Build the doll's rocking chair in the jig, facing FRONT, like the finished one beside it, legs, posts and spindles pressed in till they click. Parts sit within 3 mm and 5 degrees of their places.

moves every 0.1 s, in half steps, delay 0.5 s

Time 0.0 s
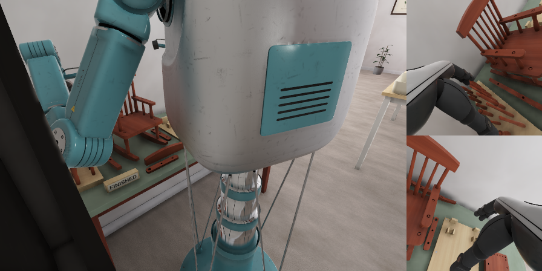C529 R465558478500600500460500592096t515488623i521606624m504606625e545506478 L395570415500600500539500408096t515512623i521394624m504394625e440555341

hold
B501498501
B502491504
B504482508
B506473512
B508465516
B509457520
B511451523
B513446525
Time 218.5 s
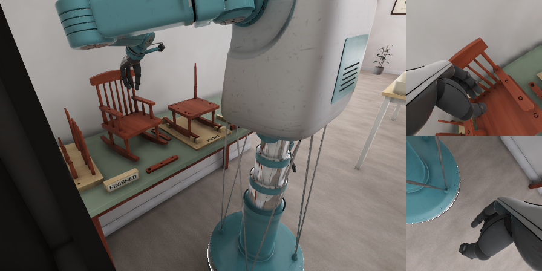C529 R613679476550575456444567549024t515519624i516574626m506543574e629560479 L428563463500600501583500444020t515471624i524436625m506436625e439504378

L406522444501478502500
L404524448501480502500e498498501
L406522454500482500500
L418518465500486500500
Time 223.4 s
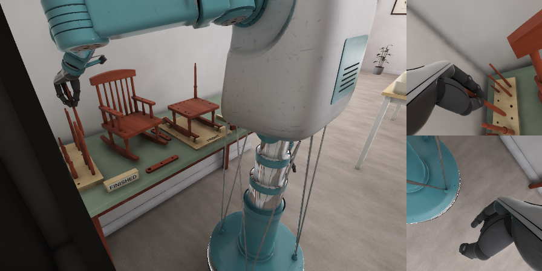C529 R613679476550575456444567549024t515519624i516574626m506543574e630560479 L384566435497600502597503474000t516460623i524448625m506448625e441502364

L584458567501504502500e488492551
L586470570501504502500e488496563
L587482575501506502500e490500573
L584500579501506502500e494506583
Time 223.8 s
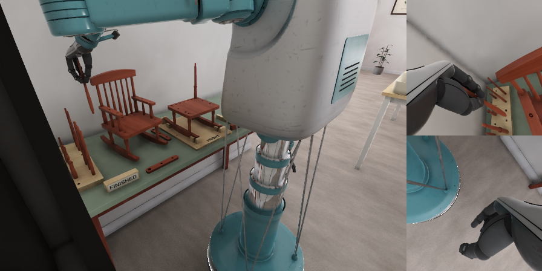C529 R613679476550575456444567549024t515519624i516574626m506543574e629560479 L397548443495600503596505472000t516460623i524448625m506448625e441497363

L581510581502508503500e499510587
L579516582502508503500e503514586
L578518583502508503500e510514593
L574518585504510502500e517514592
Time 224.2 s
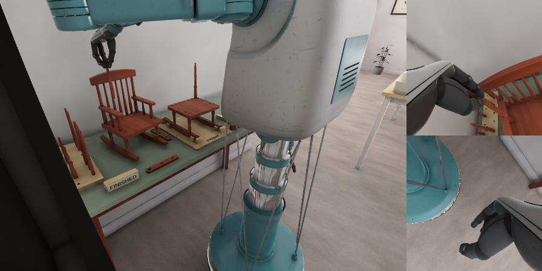C529 R613679476550575456444567549024t515519624i516574626m506543574e630560479 L415539457494600504595507469000t516460623i524448625m506448625e439495373

L572516589505512504500e523514590
L570516590506514506500e529514589
L570514590506514506500e535512587
L570520586506512506500e540514584
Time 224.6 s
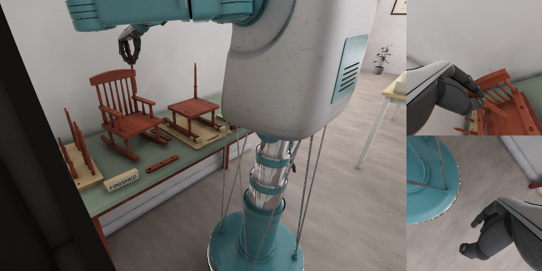C529 R613679476550575456444567549024t515519624i516574626m506543574e630560479 L432540474492600505593510464000t516460623i524448625m506448625e438497391

L574530581504512507500e547518579
L578540573503510505500e552522576
L581546567504506502500
L582552561503504501500
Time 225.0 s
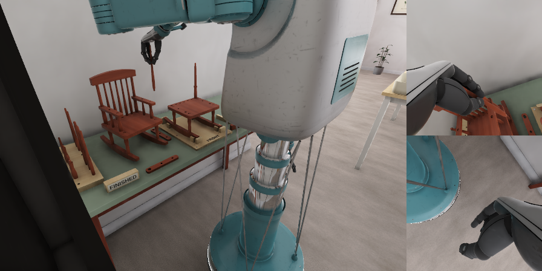C529 R613679476550575456444567549024t515519624i516574626m506543574e630560479 L448543492489599509589513457000t516460623i524448625m506448625e443500411

L583554554
L572548544
L557540532503502501500
L531524518
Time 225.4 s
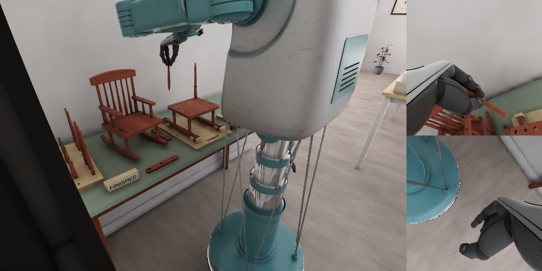C529 R613679476550575456444567549024t515519624i516574626m506543574e630560479 L463549510486598512585518450000t516460623i524448625m506448625e453503428

L510508505
L500500500500500500500
hold
hold
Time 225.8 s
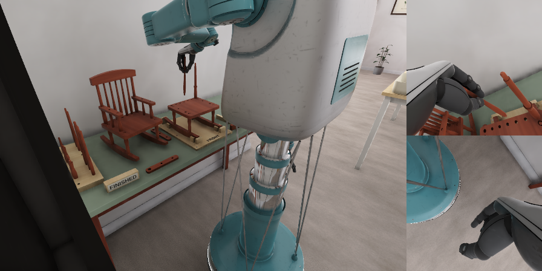C529 R613679476550575456444567549024t515519624i516574626m506543574e630560479 L480560521486598513584519449000t516460623i524448625m506448625e467511441

L513502499504500502500t500491497i499505498m500504498
L524506496509500506500e512522500
L527512497510500505500i498505498e513528499
L518516498507500503500
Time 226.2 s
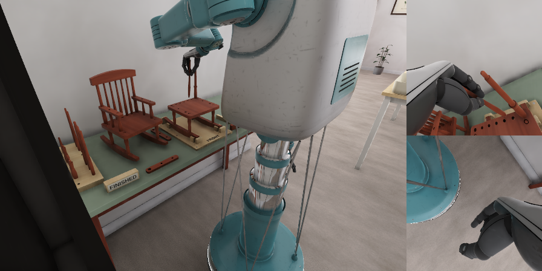C529 R613679476550575456444567549024t515519624i516574626m506543574e630560479 L484563523486598514584519449000t516460623i524448625m506448625e471513443

L509514499m500502499
L502512499
L501506497
L502504496
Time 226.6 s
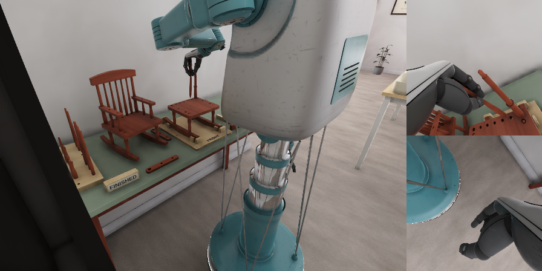C529 R613679476550575456444567549024t515519624i516574626m506543574e630560479 L487564523484597517583522449000t516458623i524449625m506450624e472515443

L503504498
hold
L494500506494500494500
L485498514488500489500
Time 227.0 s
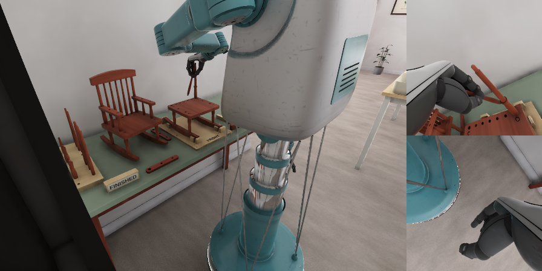C529 R613679476550575456444567549024t515519624i516574626m506543574e630560479 L489566523483596520583525450000t516455622i523450624m506451623e473518443

L480498520486500485500
L481498522486500485500
L485500517488500489500e508482512
L489504512492500491500e504482509
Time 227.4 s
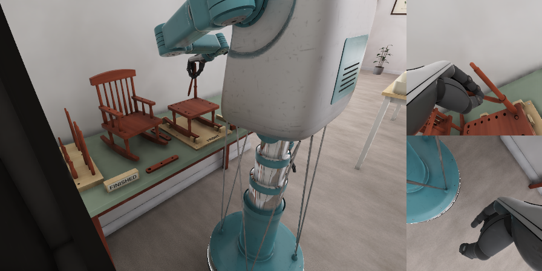C529 R613679476550575456444567549024t515519624i516574626m506543574e630560479 L489567522483596520583525450000t516455622i523450624m506451623e473518443

hold
hold
hold
hold
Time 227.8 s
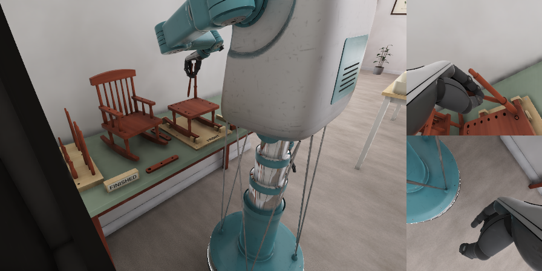C529 R613679476550575456444567549024t515519624i516574626m506543574e630560479 L486567526492599511585512448000t516455622i523450624m506451623e474516444

L500502500
L498504501
L500506500
L500506500498500501500
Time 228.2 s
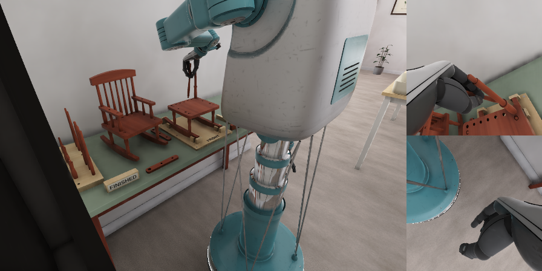C529 R613679476550575456444567549024t515519624i516574626m506543574e630560479 L485568527496600507585507448000t516455622i523450624m506451623e475514445

Lt500501500i500499500m500498500
Lt499509502i501491501m500491502
Lt499515502i502487501m500486502
Lt499514502i501488500m501487501
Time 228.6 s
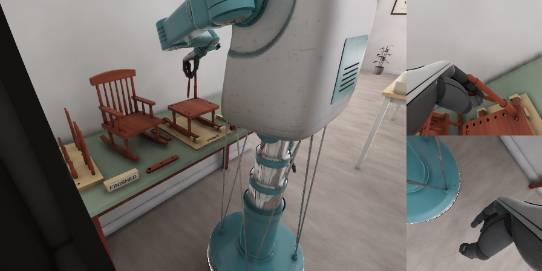C529 R613679476550575456444567549024t515519624i516574626m506543574e630560479 L485568527496600507585507448000t516455622i523450624m506451623e475514445

Li500490500m501490500
Li499494500m501494500
Li499496500
L500498500i499499500
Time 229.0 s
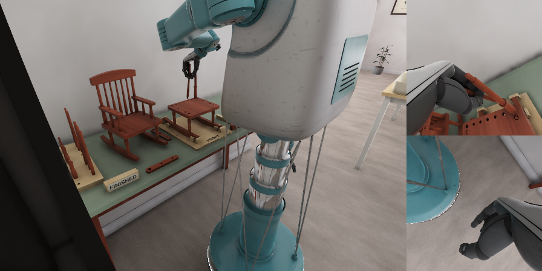C529 R613679476550575456444567549024t515519624i516574626m506543574e630560479 L485569527495600506585507448000t516459623i524445625m506445624e475514446

L500482500
L500462500i499501500m500501500
L500452500i499502500m500502500
L500448500m500503500
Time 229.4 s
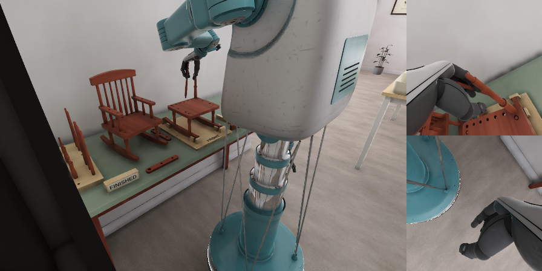C529 R613679476550575456444567549024t515519624i516574626m506543574e630560479 L485569527495600506585507448023t515470624i524433625m507433625e475514446

L500442500499500498500i499502500m500503500
L499436503495500496500m500503500e493452507
L498442508492500495500i499502500e501442513
L497454514492500495500i500501501m501502500e510454515
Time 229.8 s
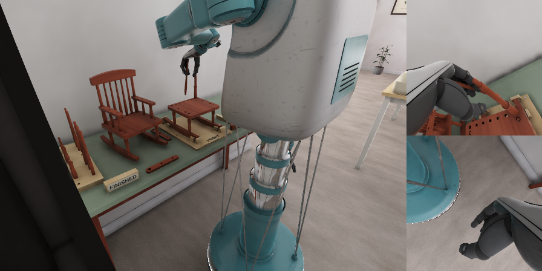C529 R613679476550575456444567549024t515519624i516574626m506543574e630560479 L485564527495600506585507448023t515471624i524433625m506432625e475513446

L486470511495500496500e505474508
L473480506495500496500
L478490502
L491496501
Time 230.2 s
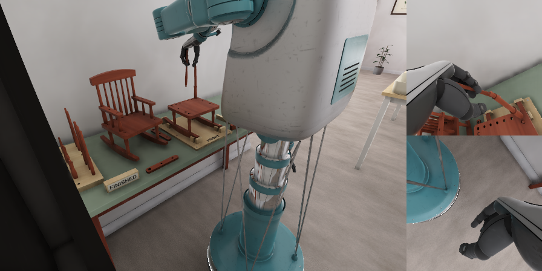C529 R613679476550575456444567549024t515519624i516574626m506543574e630560479 L485551527497600504585505448021t515471624i523435625m506435625e473506447

hold
L500500500i499500499
hold
hold
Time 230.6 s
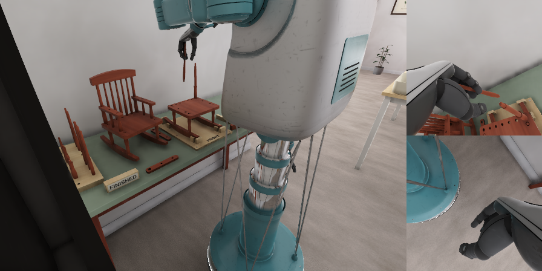C529 R613679476550575456444567549024t515519624i516574626m506543574e630560479 L481545529500600500585500448020t515471624i524436626m507436626e474499448

Li500499500
hold
L505508497497502499500
L512518492493504497500
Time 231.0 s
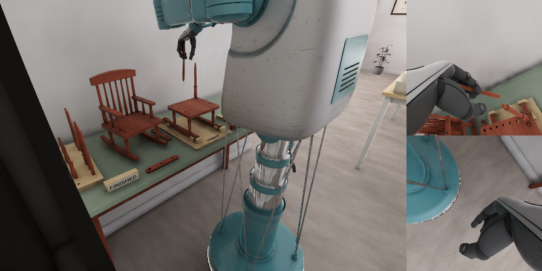C529 R613679476550575456444567549024t515519624i516574626m506543574e630560479 L481545529500600500585500448020t515471624i524437625m507436626e474499448

L516526492492504495500
L518526491492506495500m500500499
L517526489492506495500
L515526490492506495500i500499500
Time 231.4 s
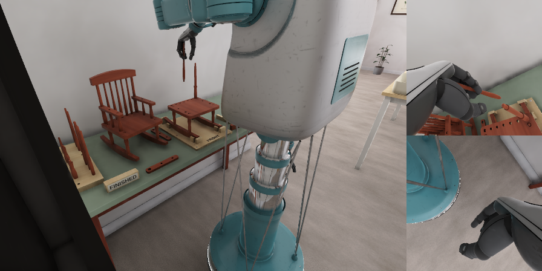C529 R613679476550575456444567549024t515519624i516574626m506543574e630560479 L481545529500600500585500447020t515471624i524436625m507436626e473499448

L516528492491504494500
L516526492492504495500
L515528493493504497500i499499501
L510530493493504497500m500501500
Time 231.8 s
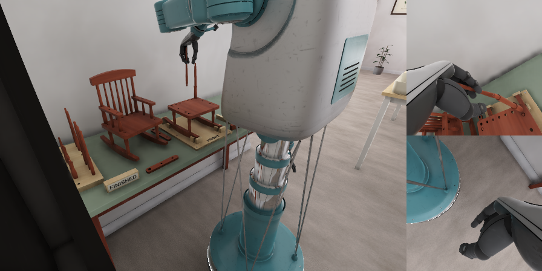C529 R613679476550575456444567549024t515519624i516574626m506543574e630560479 L484550527503600494583495444020t515471624i524436625m506436625e474501448

L507532496
L503532498
L500524500m501501500
hold
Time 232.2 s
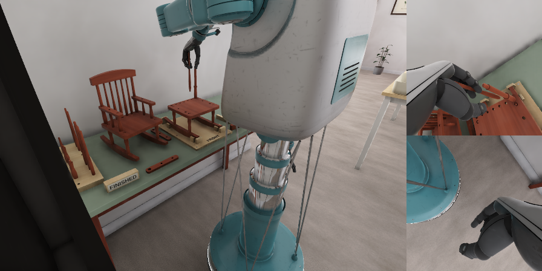C529 R613679476550575456444567549024t515519624i516574626m506543574e630560479 L488556525506599488581489442020t515471624i524436625m506435625e475504448

Li500500499
L500500500i500501499
hold
Lm500501500
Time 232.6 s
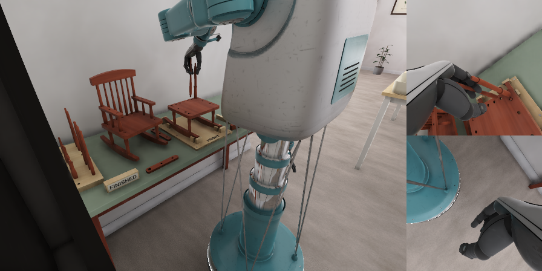C529 R613679476550575456444567549024t515519624i516574626m506543574e630560479 L489563524507599486580486441021t515471624i524435626m506436625e477507448

hold
L499502498
L498504497
L498506497
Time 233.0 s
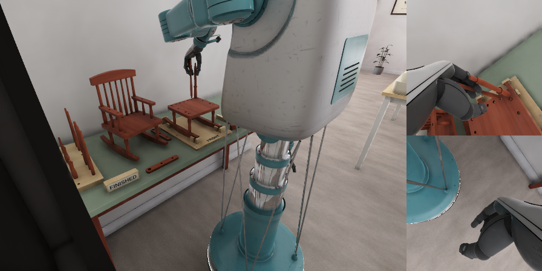C529 R613679476550575456444567549024t515519624i516574626m506543574e630560479 L489563524507599486580486441020t515471624i524436625m507436625e477508448

hold
L502504499
L503504501i499499501
L501506502m501500500
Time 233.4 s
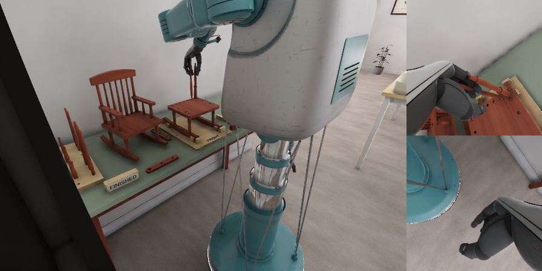C529 R613679476550575456444567549024t515519624i516574626m506543574e630560479 L489564524507599486580486441020t515471624i524436625m506436625e477508448

L500504500
L500504500
L500504500
L500504500
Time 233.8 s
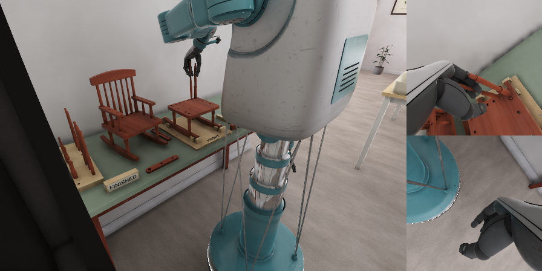C529 R613679476550575456444567549024t515519624i516574626m506543574e630560479 L489565524507599486580486441020t515471624i524436625m506436625e476509448

L499506498
Li500500499
hold
L500504500
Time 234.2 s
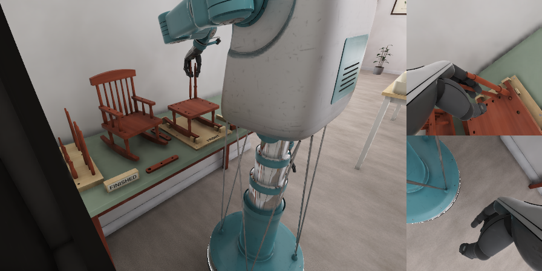C529 R613679476550575456444567549024t515519624i516574626m506543574e630560479 L489565524507599486580487441021t515471624i524435626m507436625e477509448

hold
Lm500499500
L500502500
L500500500
L500496500i500499501
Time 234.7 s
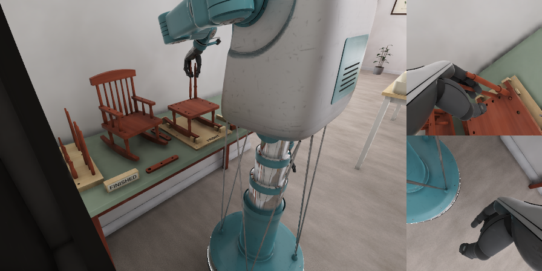C529 R613679476550575456444567549024t515519624i516574626m506543574e630560479 L489566524506599486580487441020t515471624i524436625m507436625e477509448

L500494500
L502494499i499500501m500500501
L504496500e498490501
L507498500
L508500502
L507500500i500501499
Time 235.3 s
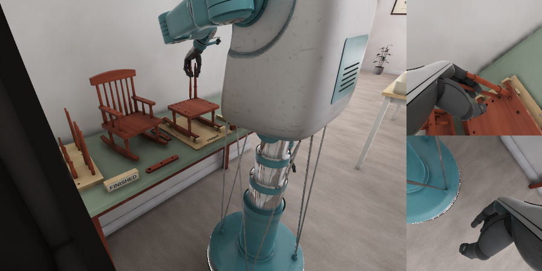C529 R613679476550575456444567549024t515519624i516574626m506543574e630560479 L489565524506599486580487441021t515471624i524435625m506435625e477509448

Lm500501499
hold
hold
hold
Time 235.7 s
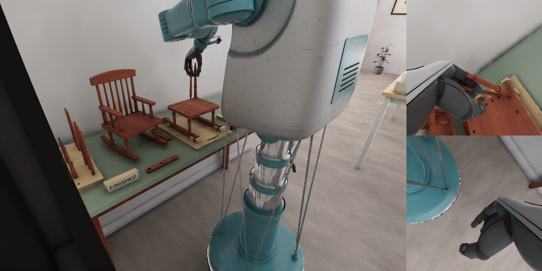C529 R613679476550575456444567549024t515519624i516574626m506543574e630560479 L490565524507599486580486441021t515471624i524435626m506435626e477508448

L497500499m501501500
L493500497
L492500498
L494500499i499499500
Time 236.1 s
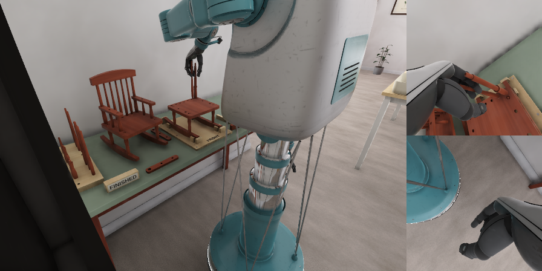C529 R613679476550575456444567549024t515519624i516574626m506543574e630560479 L490565524507599486580486441020t515471624i524436625m506436625e477508449

L497502499
Lm500500499
hold
hold
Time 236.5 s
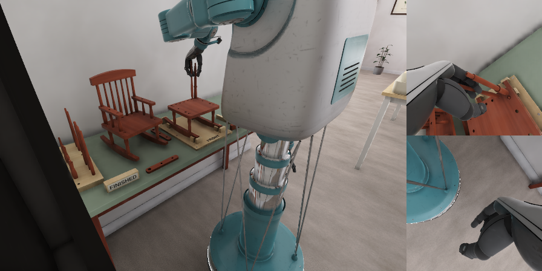C529 R613679476550575456444567549024t515519624i516574626m506543574e630560479 L490565523507599486580486441020t515471624i524436625m506436625e477508448

hold
hold
Lm501501500
L501502502
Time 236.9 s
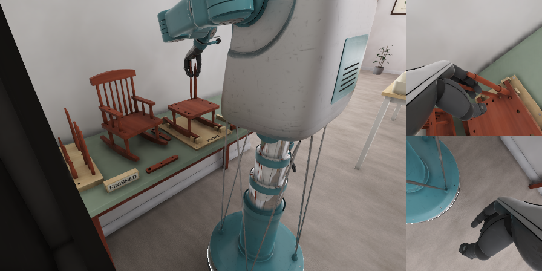C529 R613679476550575456444567549024t515519624i516574626m506543574e630560479 L489565523507599486580486441020t515471624i524436625m506436625e476508448

hold
L501502502
L501502502i500500501
L501502502m500501500
L501502502
L501502502
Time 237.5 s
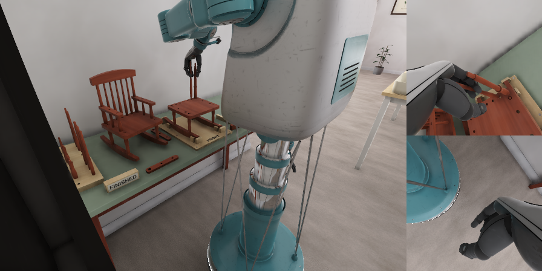C529 R613679476550575456444567549024t515519624i516574626m506543574e630560479 L489565524507599486580486441020t515471624i523436625m507435625e476508448

hold
L500504500i500500499
hold
L499504498
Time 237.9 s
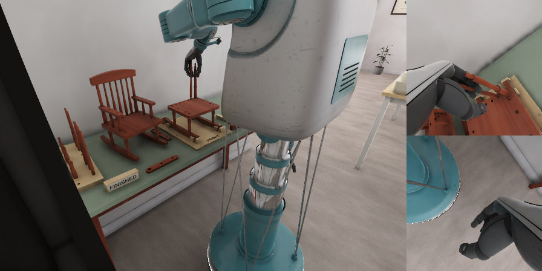C529 R613679476550575456444567549024t515519624i516574626m506543574e630560479 L489565524507599486580486441020t515471624i524436626m506436625e477508448

Lm501500501
hold
Li500498500
Lm500499500
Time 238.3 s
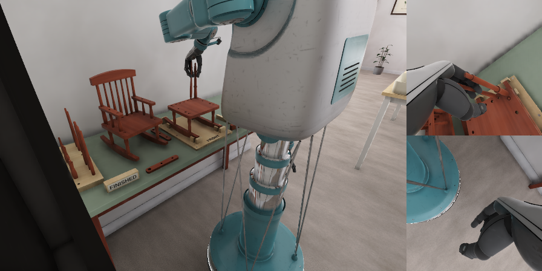C529 R613679476550575456444567549024t515519624i516574626m506543574e630560479 L489566524506599486580487441019t515471624i524437625m506436625e477508448

Li500498501
hold
L500500500i499499501
L502500499
L502498499
L502500499
L502500499
